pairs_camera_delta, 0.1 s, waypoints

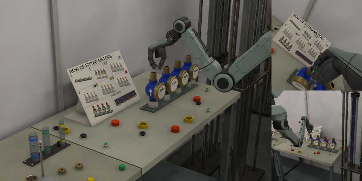R 110 -128 2245, -1 92 38, -83 -22 51, 10, tips 20 40 149, 31 68 150, 8 69 150, -14 52 68. Base. Camera 941, 0 -93 -37

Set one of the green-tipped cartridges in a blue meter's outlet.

position x=-11 y=+2 z=+7 rotation rx=+0.1 ry=-1.4 rz=-0.2 grip=-10 thumb thumb_x=+0 thumb_y=+10 thumb_z=-3 index index_x=-1 index_y=-4 index_z=-1 middle middle_x=+0 middle_y=-6 middle_z=-2 ring ring_x=+0 ring_y=+0 ring_z=+0 | base forward=+0 left=+0 turn_left=+0.0
